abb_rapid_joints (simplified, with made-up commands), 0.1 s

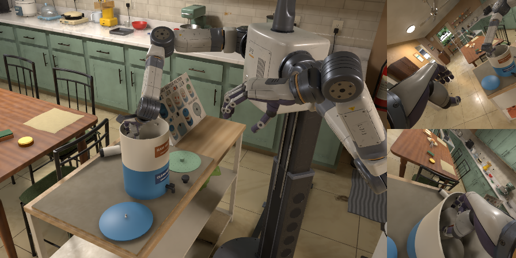R joints 90 16 -121 86 68 -96 149, 567 -168 1069, 3 -12 -99, 28 -95 12, 36, tips 15 11 124, 14 82 125, 7 44 68, -10 40 59, -22 41 54. L joints -2 69 52 108 115 -89 -24, 394 428 1433, 30 -28 -91, -66 63 -41, 50, tips 15 -14 125, 21 -79 125, 4 -79 125, -13 -80 121, -27 -82 110. Torso joints 923. Base. Camera 718 1021 1776, -29 -82 -49, -95 31 3
T_ROB_R: MoveAbsJ [90.2,15.7,-121.2,86.0,67.8,-95.9,148.9], v10, fine, tool0;
T_ROB_R: g_MoveTo 36.4;
T_ROB_R: Set_thumb [14.7,11.4,124.4];
T_ROB_R: Set_index [14.5,82.0,125.4];
T_ROB_R: Set_middle [6.6,43.7,67.9];
T_ROB_R: Set_ring [-9.9,40.2,59.3];
T_ROB_R: Set_little [-22.2,41.3,53.6];
T_ROB_L: MoveAbsJ [-2.5,69.3,52.5,108.2,114.7,-88.5,-24.0], v10, fine, tool0;
T_ROB_L: g_MoveTo 49.9;
T_ROB_L: Set_thumb [14.8,-14.3,124.7];
T_ROB_L: Set_index [21.3,-79.5,125.4];
T_ROB_L: Set_middle [3.6,-78.9,125.3];
T_ROB_L: Set_ring [-12.7,-80.0,121.4];
T_ROB_L: Set_little [-27.4,-81.7,109.6];
Set_torso [923.0];
Set_base [0.0,0.0,0.0];

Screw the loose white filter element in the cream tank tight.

T_ROB_R: MoveAbsJ [90.7,16.6,-120.6,86.8,68.2,-95.7,148.6], v40, fine, tool0;
T_ROB_R: g_MoveTo 35.7;
T_ROB_R: Set_thumb [14.8,11.8,124.2];
T_ROB_R: Set_index [14.6,81.2,125.3];
T_ROB_R: Set_middle [6.6,43.7,73.9];
T_ROB_R: Set_ring [-10.0,40.5,62.2];
T_ROB_R: Set_little [-21.2,39.3,58.6];
T_ROB_L: MoveAbsJ [-2.5,69.3,52.4,108.2,114.7,-88.5,-23.9], v10, fine, tool0;
T_ROB_L: g_MoveTo 49.8;
T_ROB_L: Set_thumb [14.7,-14.4,124.7];
T_ROB_L: Set_index [21.3,-79.4,125.4];
T_ROB_L: Set_middle [3.7,-78.6,125.3];
T_ROB_L: Set_ring [-12.6,-80.0,121.6];
T_ROB_L: Set_little [-27.5,-81.8,109.5];
Set_base [-0.2,0.0,0.0];
